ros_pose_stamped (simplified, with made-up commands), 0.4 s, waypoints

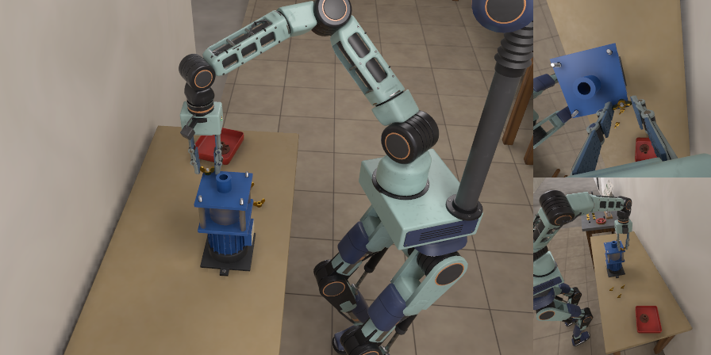R 521 -140 272, -1 0 -100, 95 -31 -1, 40. Base. Camera 649 969 1212, -19 -72 -66, -97 25 0
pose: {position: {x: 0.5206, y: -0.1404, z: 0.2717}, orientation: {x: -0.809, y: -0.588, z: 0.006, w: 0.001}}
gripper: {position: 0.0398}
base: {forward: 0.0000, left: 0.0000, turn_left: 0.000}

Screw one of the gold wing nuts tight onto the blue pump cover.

pose: {position: {x: 0.5214, y: -0.1382, z: 0.2708}, orientation: {x: -0.979, y: -0.202, z: 0.005, w: -0.003}}
gripper: {position: 0.0300}
base: {forward: 0.0000, left: 0.0003, turn_left: 0.000}
